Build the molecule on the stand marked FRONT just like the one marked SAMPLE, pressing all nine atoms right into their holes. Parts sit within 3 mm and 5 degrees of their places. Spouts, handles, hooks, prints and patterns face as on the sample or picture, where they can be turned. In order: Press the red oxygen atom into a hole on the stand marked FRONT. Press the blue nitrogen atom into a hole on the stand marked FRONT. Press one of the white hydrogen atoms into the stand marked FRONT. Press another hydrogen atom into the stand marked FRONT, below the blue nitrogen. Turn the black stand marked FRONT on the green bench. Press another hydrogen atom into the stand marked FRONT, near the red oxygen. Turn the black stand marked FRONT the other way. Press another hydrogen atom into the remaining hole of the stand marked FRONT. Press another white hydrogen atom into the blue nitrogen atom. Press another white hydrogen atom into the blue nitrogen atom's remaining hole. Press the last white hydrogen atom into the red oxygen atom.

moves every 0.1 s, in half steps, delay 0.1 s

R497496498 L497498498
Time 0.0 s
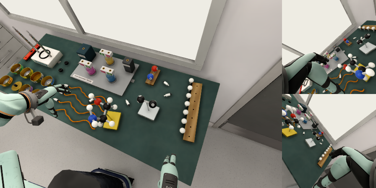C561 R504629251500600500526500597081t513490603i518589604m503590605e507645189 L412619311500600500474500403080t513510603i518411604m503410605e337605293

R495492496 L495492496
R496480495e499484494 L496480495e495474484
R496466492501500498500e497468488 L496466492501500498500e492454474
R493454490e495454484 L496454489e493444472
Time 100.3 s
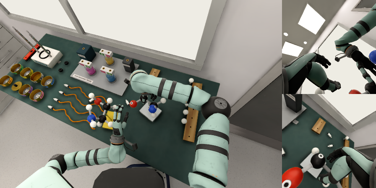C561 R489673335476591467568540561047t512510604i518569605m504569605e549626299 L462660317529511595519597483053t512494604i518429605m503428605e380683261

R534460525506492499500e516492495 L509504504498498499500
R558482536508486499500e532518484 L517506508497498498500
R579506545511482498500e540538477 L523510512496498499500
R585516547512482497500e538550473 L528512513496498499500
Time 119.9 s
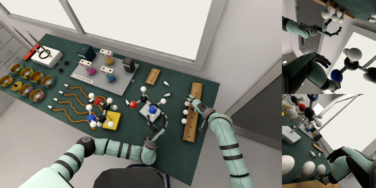C561 R543694335474585546458447574047t513509604i518569605m504569605e574678227 L497668312476447581404524488053t512493604i518428605m504428605e415673279

hold
hold
R494508505t500506500i500495500m500495500 L492488507502502501500t500494500i500505500m500505500
R490520510 L486482515502504501500
R491520508i500495500 L487484518i500505500
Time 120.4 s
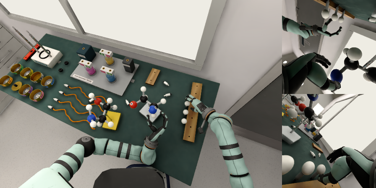C561 R542695335474585546458447574046t513510604i518568605m504568605e574678228 L496667313477446581404524488051t512493604i518429605m504429605e414672280

R494514505498498499500t500504500i500495500m500495500 L492486514500502500500t500495500i500505500m500505500
R496504502t500504500i500495500m500495500 Lt500496500i500505500m500505500
Ri500495500 Lt500496500i500505500
Rt500504500i500495500m500495500 Lt500496500i500505500m500505500
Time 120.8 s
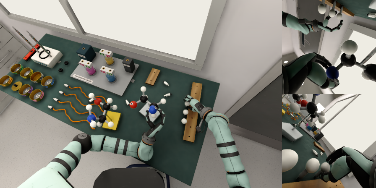C561 R541698337474585545457447574033t513516604i518562605m504562605e573679229 L495665316478446582403524490038t513486604i518436605m504435605e412670282

Ri500494500m500495500 Lt500496500i500505500m500505500
Rt500504500i500494500 Lt500501500i500500499
Ri500494500m500495500 Lt500497500i500503500m499500500
Rt499501500m500495500 Lt500490498i500506498m500501499
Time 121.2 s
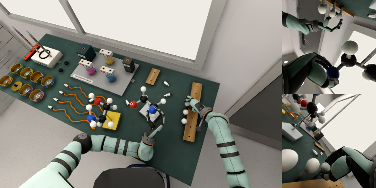C561 R541698337474585545457447574024t513519604i518555606m504556605e573679229 L495665316478446581403524490033t513485605i518439606m504439605e412670282

Rt500499500i500499499m500495500 Lt501483497i500510498m500503499
Rt500503500i500496499m500500499 Lt501483496i499510497m500505498
R498490499t501510498i500493498m500499499 L498496499i499511498m500506499
R497480498t501514497i500491498m500499499
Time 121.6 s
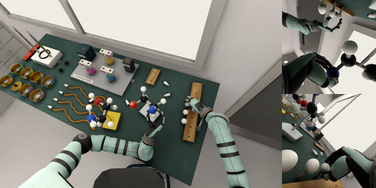C561 R541698337474585545457447574022t513518605i518553605m504553605e573679229 L495665316478446582403524490031t513483604i518440605m503439605e412670282

R491462496498498493500m500498499
R480444493492494487500t501513497i499491497m500496499 Lt501484496
R467428488490488480500t501513497e532462534
R455420484488484476500t501515497i499490497e534452548
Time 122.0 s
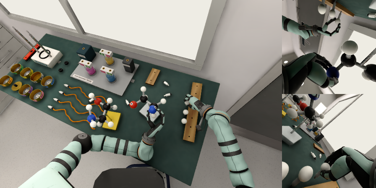C561 R539691337477588543453452574020t513521604i518552606m503553605e576676232 L495665316478446582403524490030t513483604i518440605m503440605e412670282

R448420483485484474500t502517496i499489497m500496499e536442562
R445422483485484474500t502518495i499488496
R442426484485484474500t502517495m500495498
R439428484485484474500
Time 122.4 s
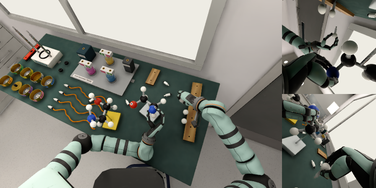C561 R528673333493595530435473571019t513521605i517553606m503553605e585659249 L495665316478446582403524490030t513483604i518440605m503440605e412670282

R436432485485484474500
R434438485485484474500
R429442484485484474500e465430599
R425446486483484472500e450434600
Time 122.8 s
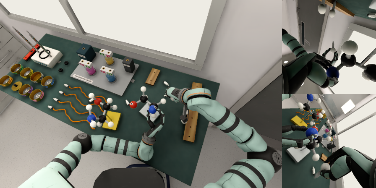C561 R516661330508598520425493566019t513521605i517552606m503553605e584646265 L495665316478446581403524490030t513483604i518440605m503440605e412670282

R420452487483484472500
R417458487485484474500
R416468485485484474500
R415476483485484474500
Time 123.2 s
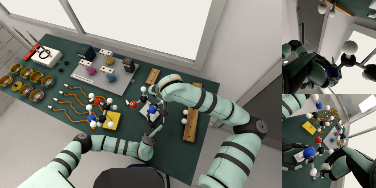C561 R500651327527596510419517556019t513521605i517552606m503553605e571630286 L495665316478446582403524490030t513482604i518440605m503440605e412670282

R413490482485484474500e401456561
R414504481485486474500e400470550
R427514480487486478500
R443518482489488482500
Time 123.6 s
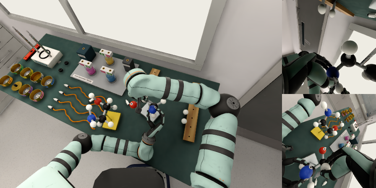C561 R483650324546589503420541543019t513521605i517552606m503553605e550619299 L495665316478446581403524490030t513482604i518440605m503440605e412670282

R472518484492492487500
R495514486496496492500 Lt500485497m501506498
R507508490497498498500
R506502495
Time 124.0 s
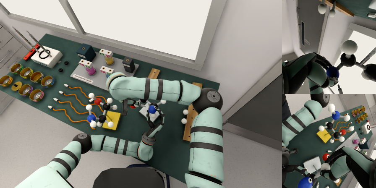C561 R476654321556583500422553535019t513521605i517552606m503553605e541618302 L495665316478446582403524490030t513482604i518440605m503440606e412670282

R504500498
hold
hold
hold
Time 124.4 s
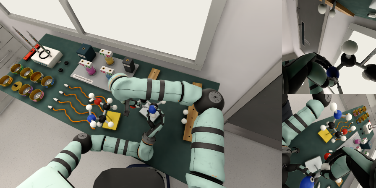C561 R477655321556583500422552534019t513521605i517552606m503553605e542618302 L495665316478446582403524490030t513483604i518440605m504440606e412670282

R500498497499502494500
R501498496497504490500
R501498496498502493500
R504500495
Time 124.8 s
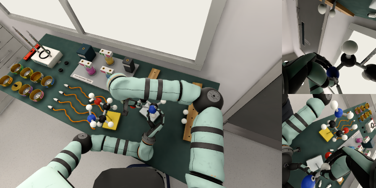C561 R478655320559581498425556535019t513521605i517552606m503553605e540617303 L495665316478446582403524490030t513483604i518440605m504440606e412670282

R506502495
R508502496
hold
Rt500516495
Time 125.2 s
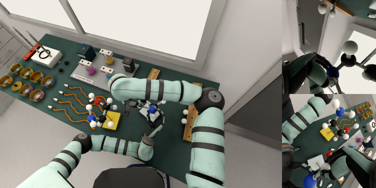C561 R479656320559580498425556535019t513522604i517553606m503553605e542617302 L495665316479446582403524490030t513482604i518440605m504439606e412670282

hold
hold
R508500496502500501500t502523492i500484493m501493497 L493496500t501475492i499518495m500511496
R515502494503498502500t502525491i499482493m501492497 L489496502500502503500t503463484i499526490m500515494
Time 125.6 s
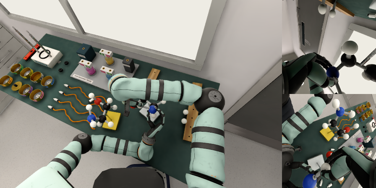C561 R479656320559581498425556535018t512522604i518553606m503553605e542617302 L495665316479446582403524490030t513481604i518439606m504438606e412670282

R515504494 L486494502i499528489m500517493
R515506496500500500500t503526490i498479492m501490496 L485492504502500501500
R515508496499502502500t503526490i500478491 L482492507502500501500t503468486m501519492
R515508496t503526490 L480492507500500503500t504469486i494527490m500517494
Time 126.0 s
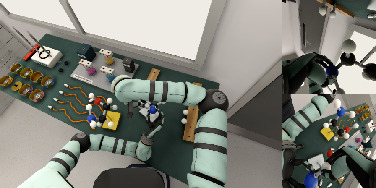C561 R481656319558582499424554535018t513524604i513554606m503554605e544618301 L494665316481446582403522492027t513476603i524438606m504435606e410669283

L481492508t503471488i492527491m500518495
R511508498 Lt503474488i492527491
Rt503526490 Lt503473487i493531490m500520494
Rt503526489i500475490
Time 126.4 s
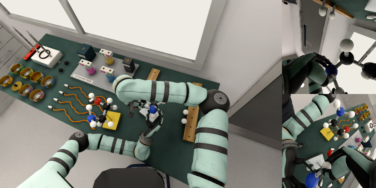C561 R481656319557582499423554535018t513526603i516556606m503556605e545618301 L493665316483446582402520493027t513473602i520433606m503432606e409668284

Ri500474489m501487495 Lt504472486i497534488m501522493
R515508496 L485490506500502497500
R516508495i496475490 L484488505497506498500
L486488505497506498500
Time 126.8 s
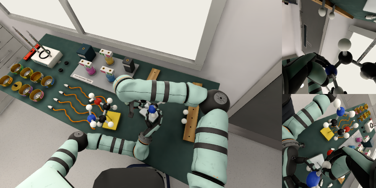C561 R482656319557582499423554535017t513527603i520556606m504557605e546618301 L492666316485447583402520495027t513472602i516432606m502432606e408668284

Rt502523490
R512506497500502497500
Rt503524489i498473489m500485495
hold
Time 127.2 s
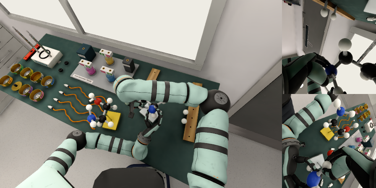C561 R482656319557582498423554535017t513528603i519557607m504558606e546618301 L492665316487448584402520497027t513472602i516432606m502432606e406667285

R511504498 L489490504
R504500501502504504500 L497494500502504501500
R499494502504510508500 L505498496502508504500e499482514
R502492501504514511500 L505500496503512510500
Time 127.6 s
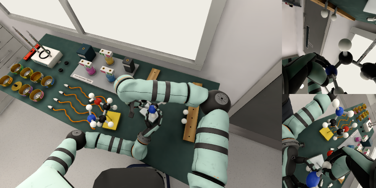C561 R481656320555584498423551538017t513527603i518556606m503557606e546618301 L493666316490447584402518499027t513474603i515434605m502434606e406666286

R504492501503514512500t503525490i499476491m501488496e518518493 L500498497503514512500i502529491m502516495
R506492502504514515500t503524490i499479492m501490496 L496498499503514512500t504469486i502524493m502512496
R507492500503512512500t503523491i499481493m501491497 L497498498503514512500t504472488i501522494m502511497
R504494501502508507500t503522492i500483494m501493497 L497500500t503475490i498519494m501510497
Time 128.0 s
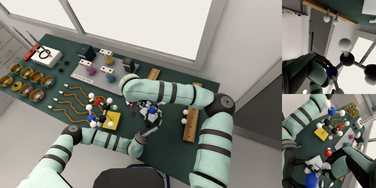C561 R482655320546589495423542547018t513524604i518554606m503555606e550621299 L493666315503445583401509509027t513478604i519438605m502437606e404660290

Rt502520493i499484494 Lt503477491i498518495m501509497
R498498499t502519494i499485495m500494498 Lt503479493i498516496m501509498
Rt501518494i499486495 Lt503480493
Lt503479493i498516496m501508498
Rt502519494i499486495 Lt503478492
Rt502522492i498485494 Lt504477492m501509498
R500500497t502524491i498484494m501493497 Lt504475490i499518495
Lt505474489i499519495m502510497
Rt503525490i499482494m501492497 Lt505473489
